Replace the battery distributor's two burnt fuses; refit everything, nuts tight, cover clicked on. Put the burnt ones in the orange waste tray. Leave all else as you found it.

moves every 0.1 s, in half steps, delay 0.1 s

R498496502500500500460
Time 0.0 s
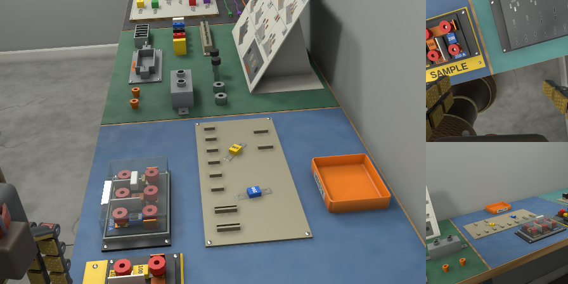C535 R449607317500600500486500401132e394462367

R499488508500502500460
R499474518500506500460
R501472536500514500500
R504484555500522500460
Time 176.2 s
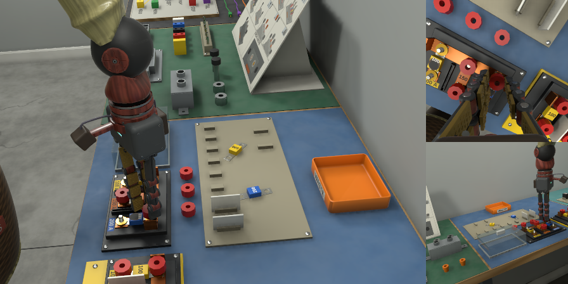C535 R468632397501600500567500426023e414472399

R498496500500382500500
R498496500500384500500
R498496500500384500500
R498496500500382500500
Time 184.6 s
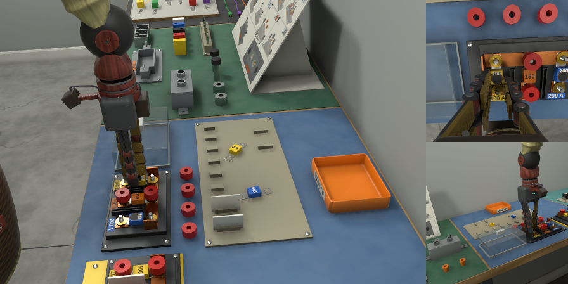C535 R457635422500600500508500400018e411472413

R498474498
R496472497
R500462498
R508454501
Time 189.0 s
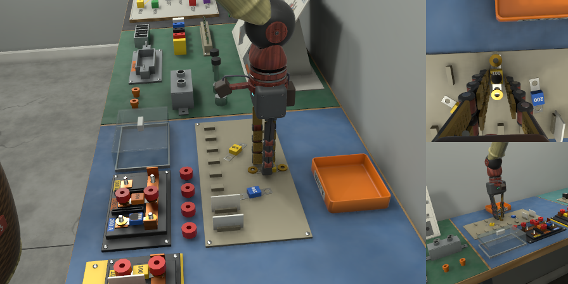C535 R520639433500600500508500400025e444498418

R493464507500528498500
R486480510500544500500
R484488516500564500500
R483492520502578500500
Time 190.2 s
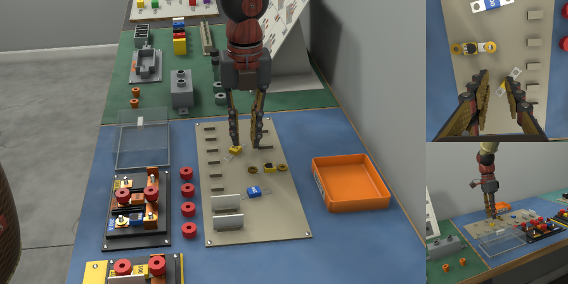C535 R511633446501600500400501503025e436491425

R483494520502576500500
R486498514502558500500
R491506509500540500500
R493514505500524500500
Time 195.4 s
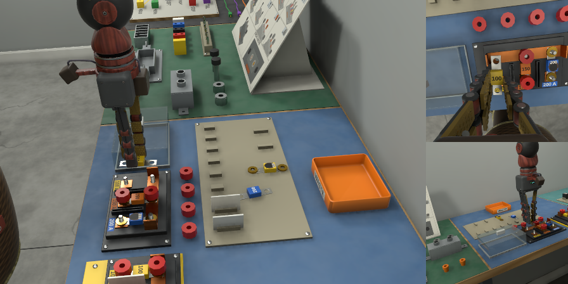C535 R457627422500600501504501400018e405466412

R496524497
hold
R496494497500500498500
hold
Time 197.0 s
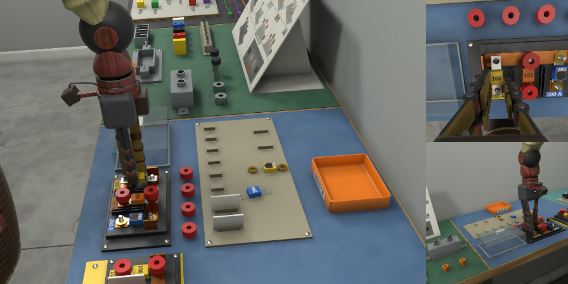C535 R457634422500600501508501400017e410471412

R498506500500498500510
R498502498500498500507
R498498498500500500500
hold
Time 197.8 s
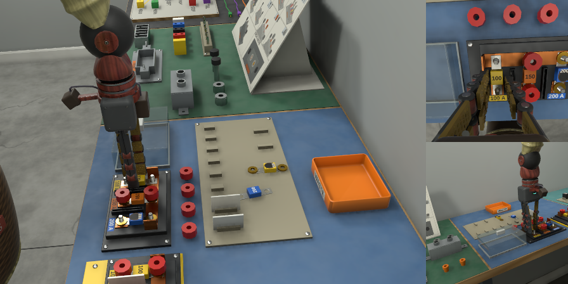C535 R457636422500600501508501400025e411472413

R498478498
R502462498
R516458502
R536466505500498500500
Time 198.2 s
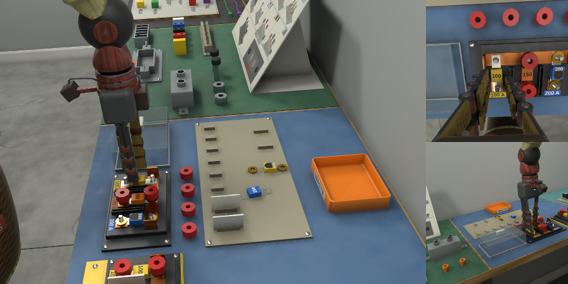C535 R458631422501600501508501400025e409470412

R561480509
R579494514500498500500
R597498516500496500500
R607498518500494500500
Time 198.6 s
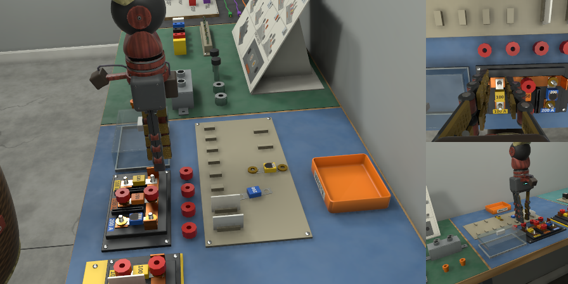C535 R473628424500600500510500400025e413471413

R612496519
R612496521500496498500
R606496520
R597498516500496498500
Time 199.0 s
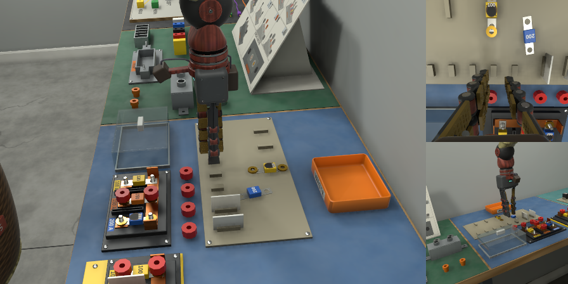C535 R498628429499600500514500401025e426480415

R581508512500496498500
R563518509
R536530505
R516532502501498496500
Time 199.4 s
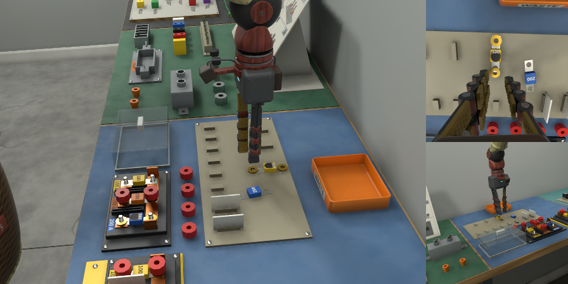C535 R515632432499600500515500401025e437490417

R502522500
hold
hold
hold
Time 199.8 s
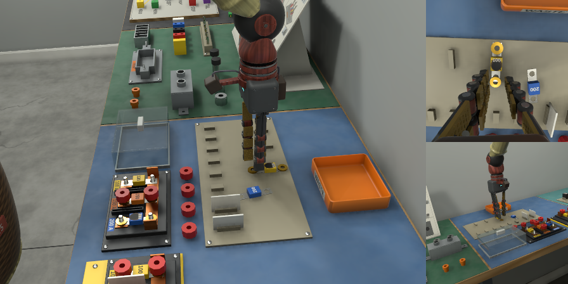C535 R516636432500600500516500401025e440494418

R492498501
R486500502
R488500500
hold
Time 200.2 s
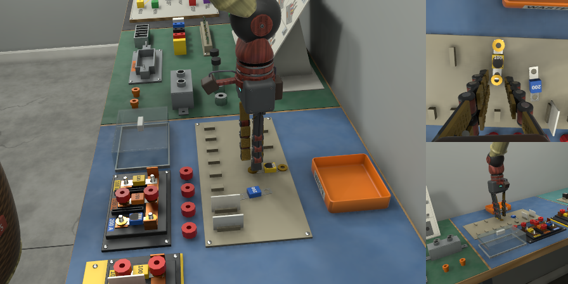C535 R515636433501600500516500401025e439493418

hold
hold
R496504499
R496514499
R496518499
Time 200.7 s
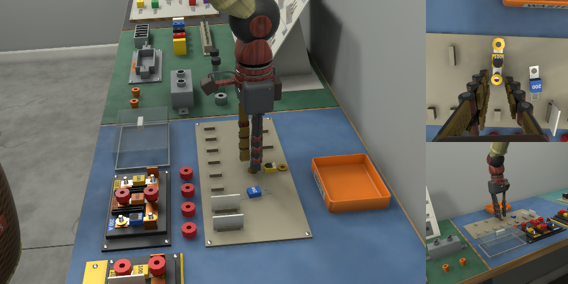C535 R514637433501600500516500401025e440493418

R498516498
R498506498
hold
hold
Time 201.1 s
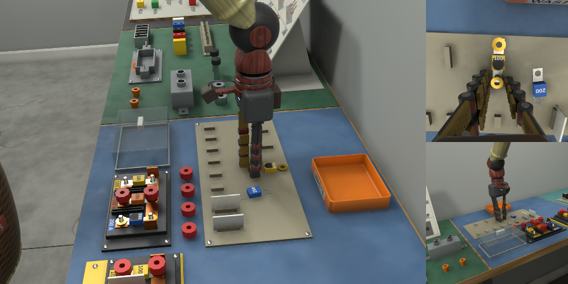C535 R514641433500600500516500401025e441496418

R498498498500502500490
hold
R498496500500500500500
hold
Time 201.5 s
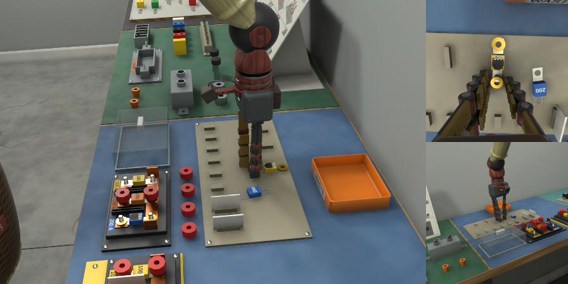C535 R514641432500600500516500401025e441496418

hold
hold
hold
hold
hold
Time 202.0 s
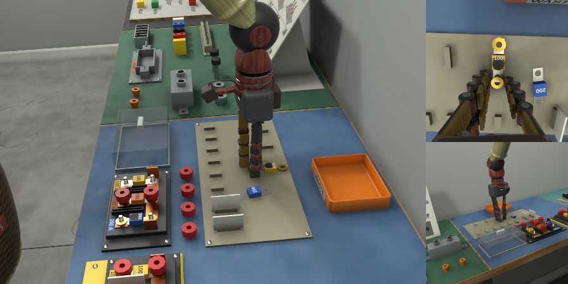C535 R514641433500600500516500401023e441496418

hold
hold
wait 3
R496478497
R492456497
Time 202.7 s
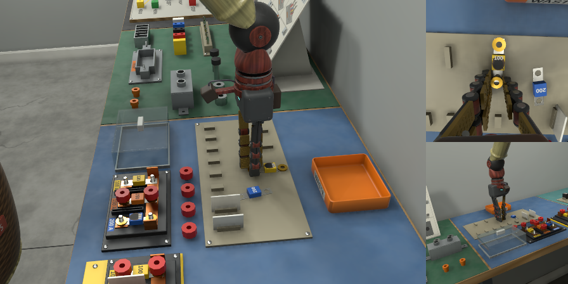C535 R514641433500600500516500401017e441496418

R479436495
R459434492500498500500
R437452487500496500500
R416476484500494502500
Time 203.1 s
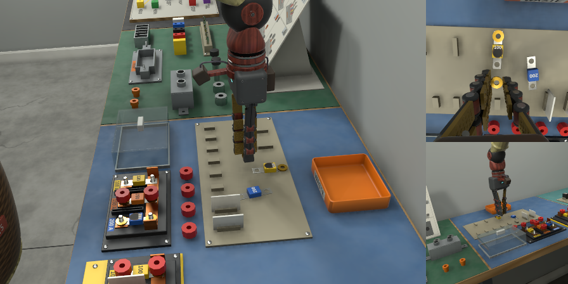C535 R510630432501600500516500401017e434487417

R400494479500494502500
R388500477500494500500
R380502476500494500500
R380500476500494502500
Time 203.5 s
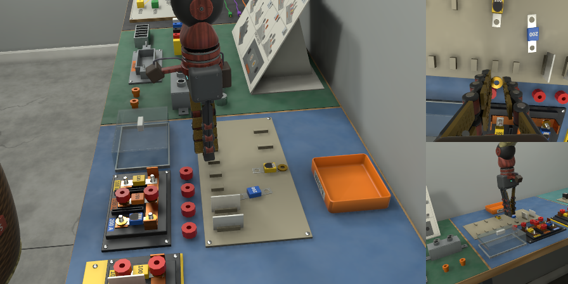C535 R489627428501600500521500402017e422477415

R384500477500494502500
R392502480500494502500
R410504483500494502500
R429506486500496502500
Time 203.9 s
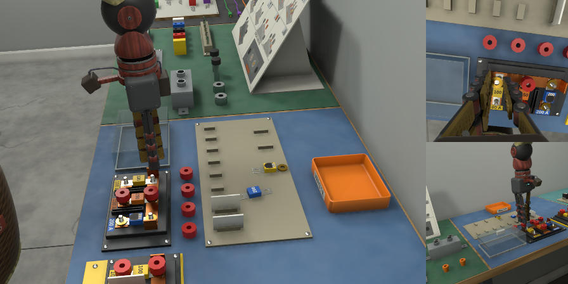C535 R464628424501600500525500403017e409469413

R453516489
R473526494500498502500
R488520496
hold
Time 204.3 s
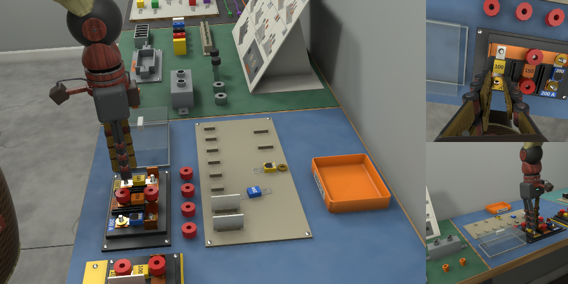C535 R453632422501600500527500404017e407469412

hold
hold
R496496499
hold
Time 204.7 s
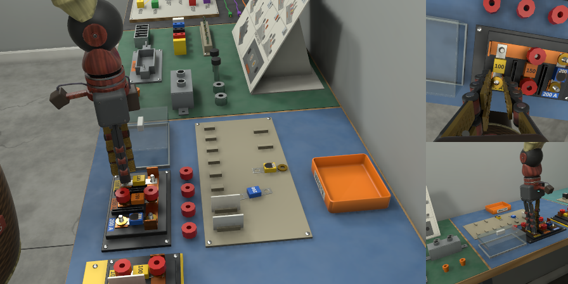C535 R453633421500600500528500404017e407470413

R499498496
hold
R496498497
R496502499
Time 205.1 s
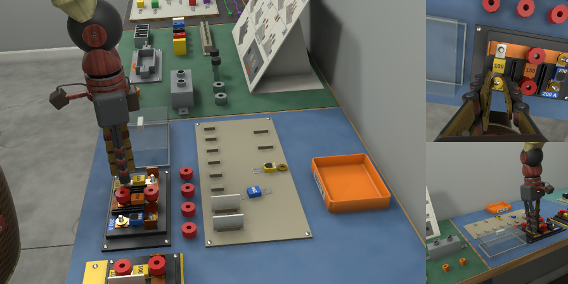C535 R453633421500600500528500404017e407470412

R498506500
R498506498
R496506497
R496504497
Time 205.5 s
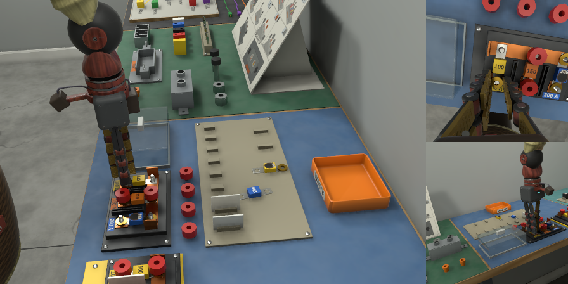C535 R453635421500600500528500404017e408471413

hold
hold
hold
R496496499502500500508
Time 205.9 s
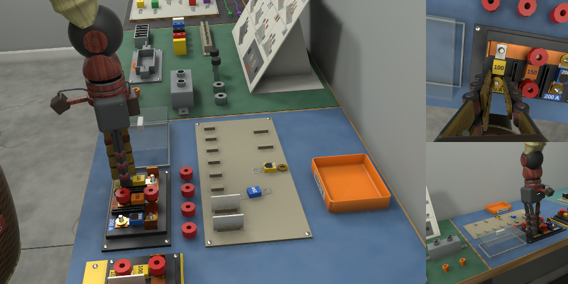C535 R453635421500600500528500404017e409471413

hold
R496496497500500500500
hold
hold
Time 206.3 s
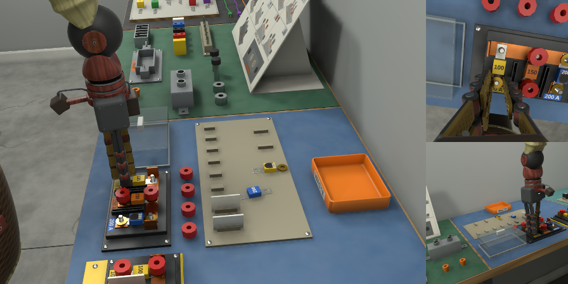C535 R453635421500600500528500404019e409471413

R500498500
hold
hold
R498496498
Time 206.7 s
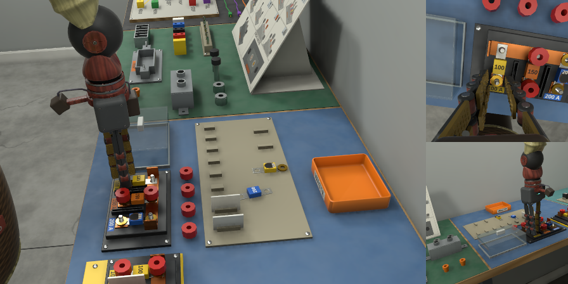C535 R453636421500600500528500404025e409471413

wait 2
R500476498
R504456501
R524442503500502500500
R547444507500506500500
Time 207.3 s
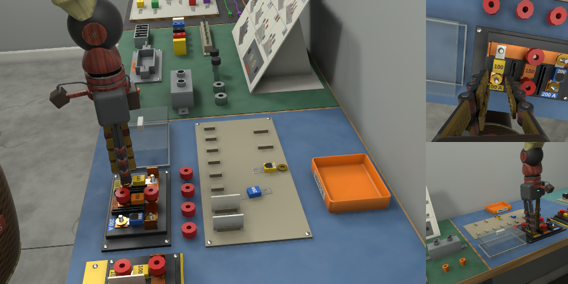C535 R454631421501600500528500404025e406468412

R573464511500508500500
R589488513500510500500
R605500515500512500500
R615500517500512500500
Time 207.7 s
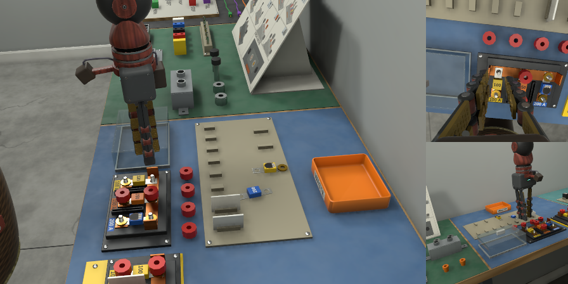C535 R468624424501600500522500402025e409468413

R617500517500512500500
R616500519500512498500
R616500519501512496500
R616500519501512496500
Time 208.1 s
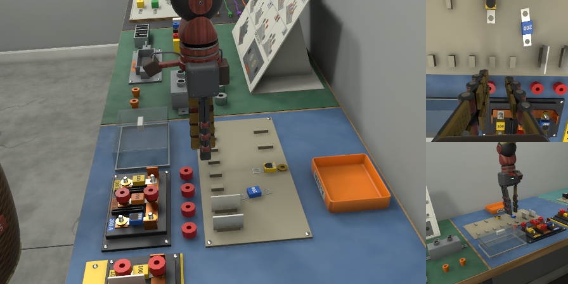C535 R494625428499600500513500401025e425478415

R609500516500512498500
R599502515500512498500
R583516512501510496500
R565534510501506496500
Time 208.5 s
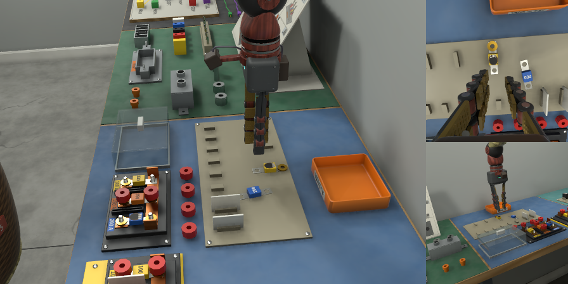C535 R519626432499600500504500400025e438490417

R538542506
R516540502502502498500
R500522500
hold
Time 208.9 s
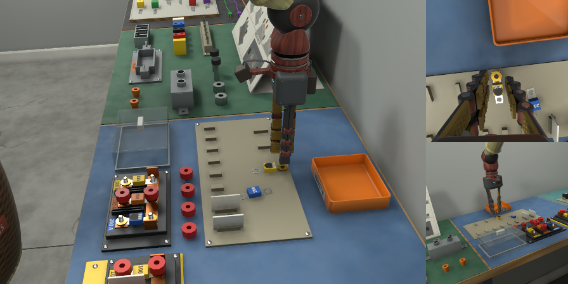C535 R529635433499600500500500400025e446501418

R496494497
hold
hold
hold
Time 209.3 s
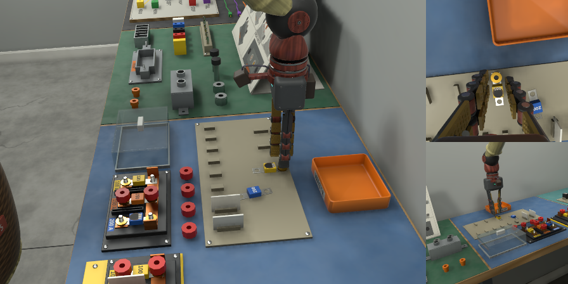C535 R529636433500600501500501400025e446501418

R498506500
R498516500
R498520502498500498500
R500518502
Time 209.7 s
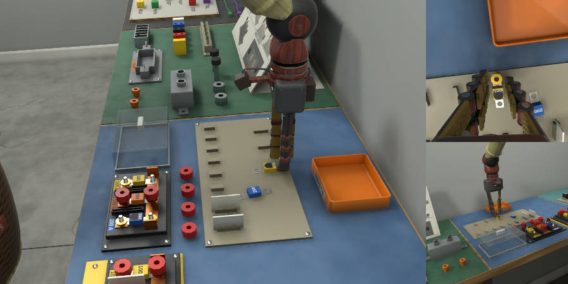C535 R529638433500600501500501400025e447503418

R498510500
hold
hold
R496496497500500500489
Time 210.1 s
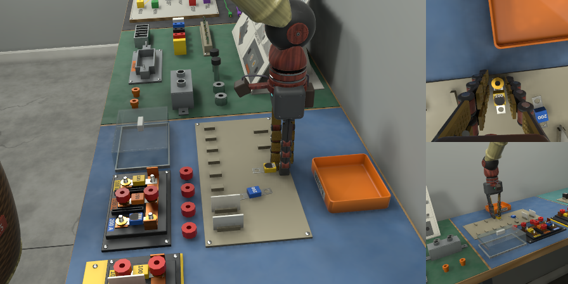C535 R529641434501600500500500400025e448504419

hold
hold
hold
hold
hold
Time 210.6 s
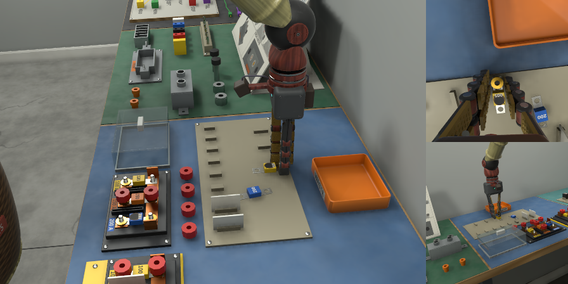C535 R529641434501600500500500400020e448504419

hold
hold
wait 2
R498476498
R494456497500498500500
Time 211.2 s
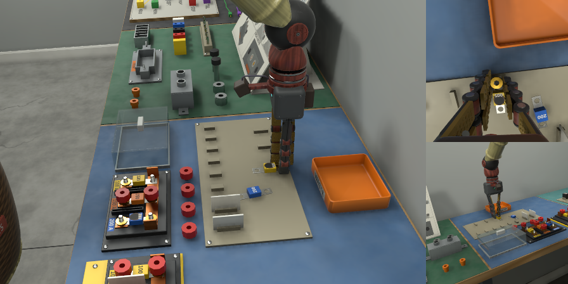C535 R529641434501600500500500400017e448504419

R481438495500486500500
R465438493500472500500
R449454490500456500500
R437480489500444502500
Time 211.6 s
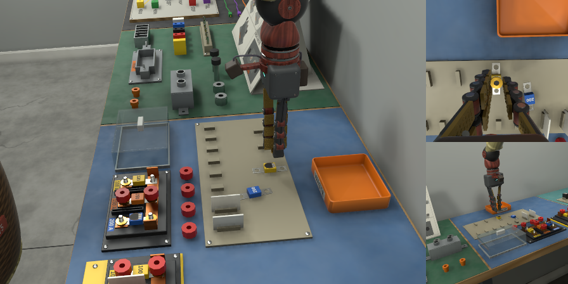C535 R524629433502600500515500401017e442495418

R425496487500434502500
R419498484500428500500
R414498483500424502500
R414498483500424502500
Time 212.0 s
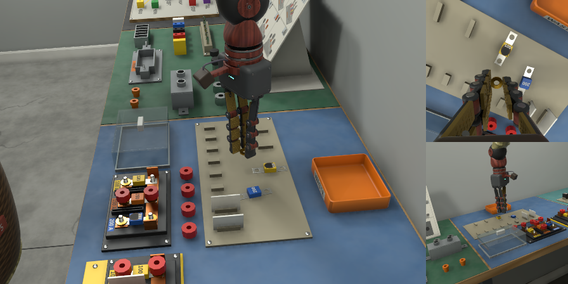C535 R508628430501600500562499421017e434486417

R416498484500424502500
R414498483500422502500
R413498485500422500500
R413500485500424500500
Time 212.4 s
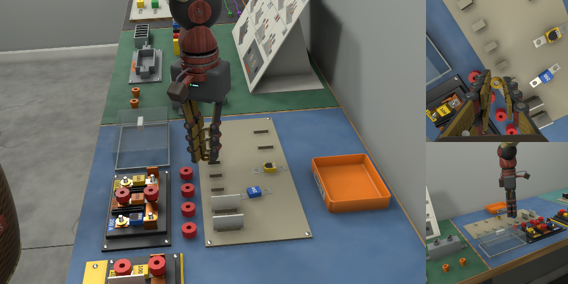C535 R490628427501600500595499468017e424478415

R416498484500426502500
R421498484500430502500
R435500486500440502500
R449504490500452502500
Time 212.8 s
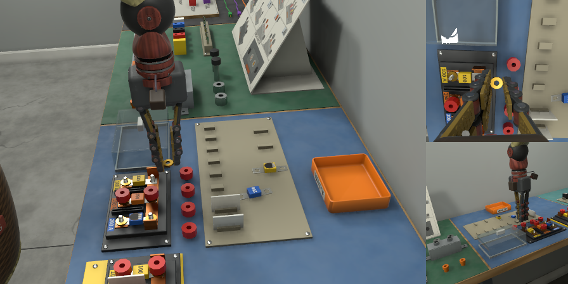C535 R472629424501600500598499522017e415472413

R465516493500468502500
R481526495500484500500
R490518497500494500500
hold
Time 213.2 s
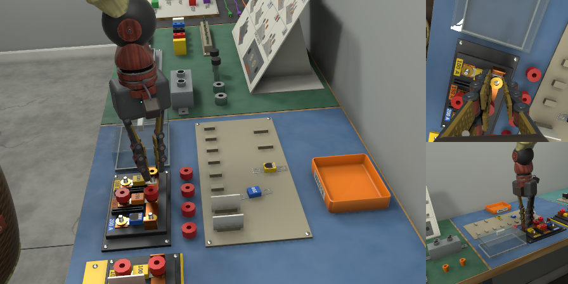C535 R466633423500600500591499541017e413472413

hold
R496496499
hold
hold
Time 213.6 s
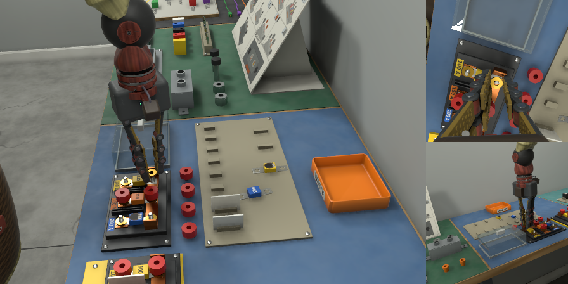C535 R466633423501600500591499541017e414473413

R500498498
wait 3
R498498498
hold
R499498496
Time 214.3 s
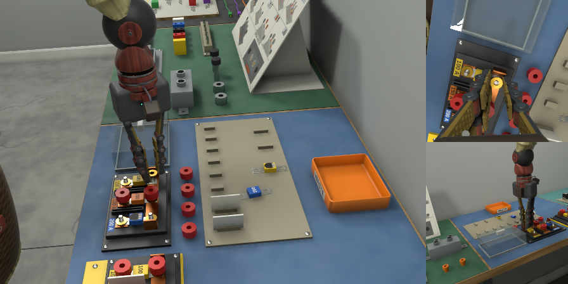C535 R466633423500600500591499541017e414473413

R497498495
R496500497
R498502500
R498502500500498500500
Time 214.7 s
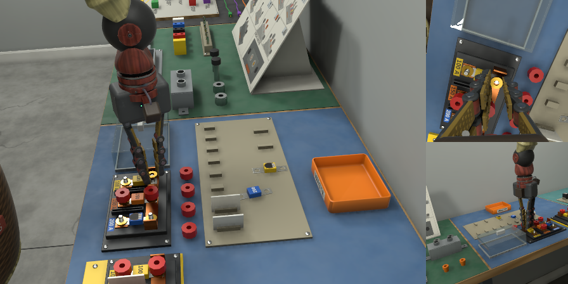C535 R466634423500600500591499541017e414473413

hold
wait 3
R498498498500500500508
hold
hold
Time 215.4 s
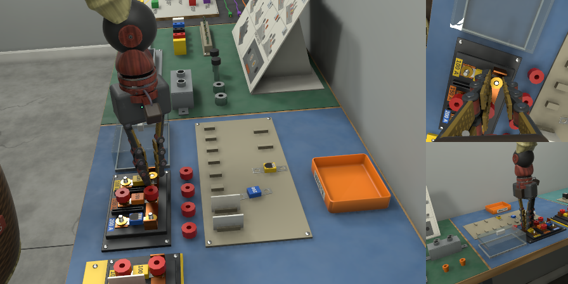C535 R466634423500600500591500542017e415474413

hold
hold
hold
hold
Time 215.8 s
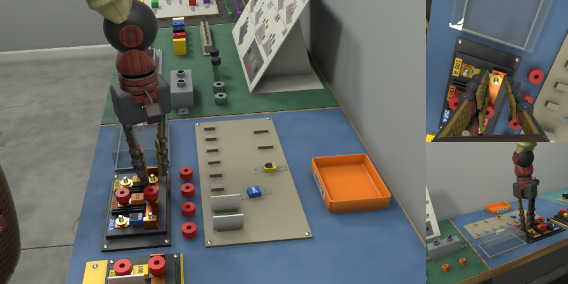C535 R466634423500600500591500542025e415474413

hold
R500476500500504500500
R506458501500510500500
R522452503500524498500
R538464506500540500500
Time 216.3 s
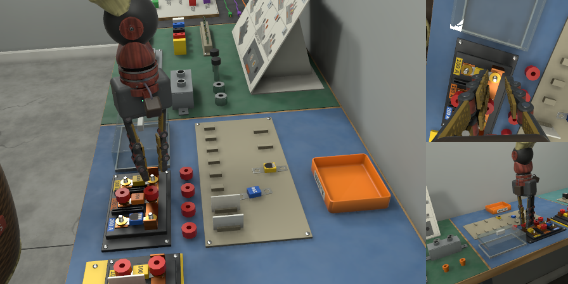C535 R467630423500600500592500539025e412471413

R557482508500554500500
R569498510500566500500
R577502513500576500500
R579502514500580500500
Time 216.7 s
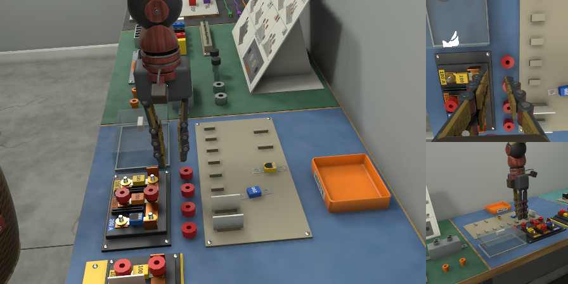C535 R479626425500600500600500501025e416473414

R579502514500580498500
R579502514500582498500
R581502514500582498500
R581504514500582498500
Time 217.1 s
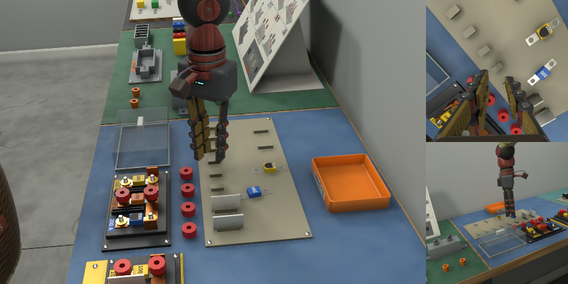C535 R497628428500600500582500443025e427480415

R579504512500580498500
R575504511500576498500
R563502509500566498500
R547504509500552498500
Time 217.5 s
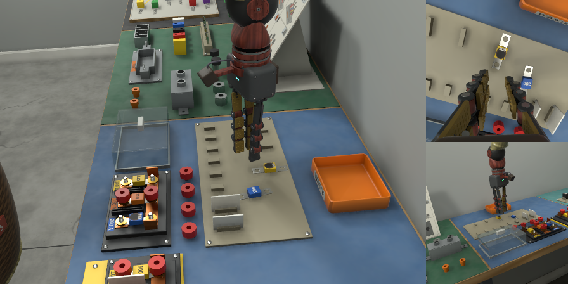C535 R515629431499600500536500407025e437489417

R530516504500534498500
R516526502500518498500
R504518499
R498504500500502498500
